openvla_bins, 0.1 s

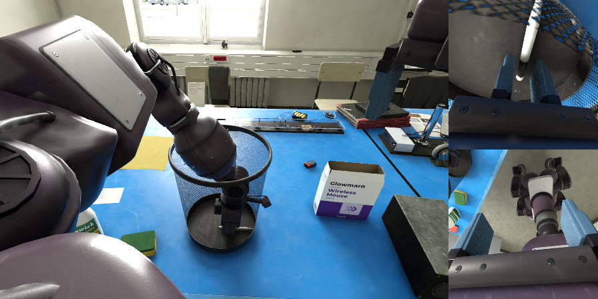R 204 -27 235, 0 82 57, 67 42 -61, 94. L 14 228 746, -10 82 57, -5 56 -82, 25. Camera 639, 0 -82 -57

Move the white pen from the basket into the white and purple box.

128 128 128 128 128 128 255 128 128 128 128 128 128 68
